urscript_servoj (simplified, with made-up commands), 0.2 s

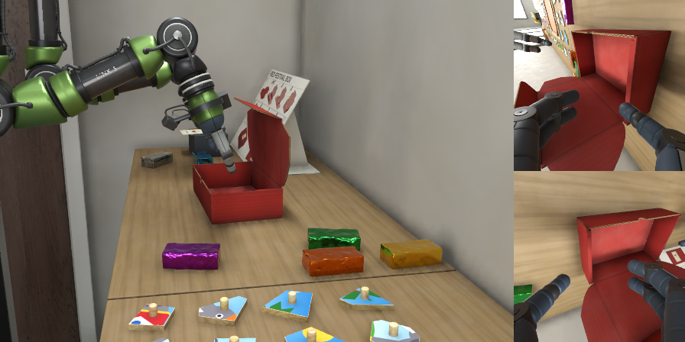R joints -6 -13 127 -17 -94 -87, 445 -158 158, 32 43 -84, -19 90 39, 70, tips 0 -45 146, 12 42 147, -12 42 147. L joints 10 -10 111 21 -85 -90, 467 128 128, 31 -83 -47, 12 52 -84, 49, tips 0 33 145, 12 -32 146, -12 -35 146. Torso joints 698. Base. Camera 319 -1171 394, 18 95 -26, 98 -19 0
right: servoj([-0.1061, -0.2242, 2.2219, -0.2927, -1.6324, -1.5247])
right: rq_move(114)
right: set_thumb([0.000, -0.045, 0.146])
right: set_index([0.012, 0.042, 0.147])
right: set_middle([-0.012, 0.042, 0.147])
left: servoj([0.1767, -0.1761, 1.9380, 0.3592, -1.4915, -1.5668])
left: rq_move(156)
left: set_thumb([0.000, 0.033, 0.145])
left: set_index([0.012, -0.032, 0.146])
left: set_middle([-0.012, -0.035, 0.146])
set_torso([0.698])
set_base([0.000, 0.000, 0.0000])

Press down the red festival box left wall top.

right: servoj([-0.0041, -0.1581, 2.1644, -0.4385, -1.5514, -1.5967])
right: rq_move(115)
right: set_thumb([0.000, -0.044, 0.146])
right: set_index([0.012, 0.043, 0.147])
right: set_middle([-0.012, 0.043, 0.147])
left: servoj([0.0058, -0.1375, 1.8809, 0.2633, -1.4650, -1.5206])
left: rq_move(171)
left: set_thumb([0.000, 0.030, 0.145])
left: set_index([0.012, -0.030, 0.146])
left: set_middle([-0.012, -0.032, 0.146])
set_base([0.000, 0.000, -0.0001])
